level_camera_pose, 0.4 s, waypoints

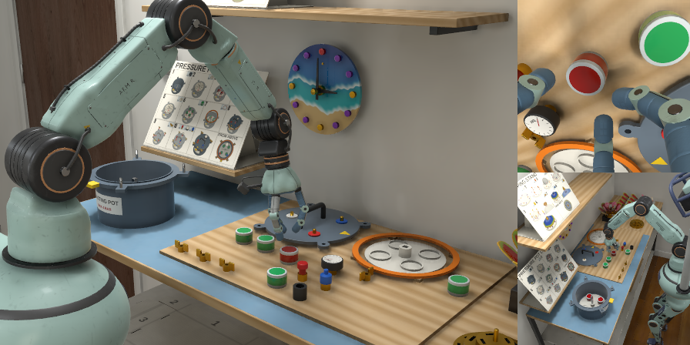R 67 574 1419, 16 98 -14, 38 7 92, 43, tips 0 -54 147, 15 8 147, -15 9 147. Base. Camera 658, 0 29 96, 100 0 0
R517643605516598486538507592043t500500500i500500500m500500500 B500500500

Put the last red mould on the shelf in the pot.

R519646603517597485535508593043m500500501
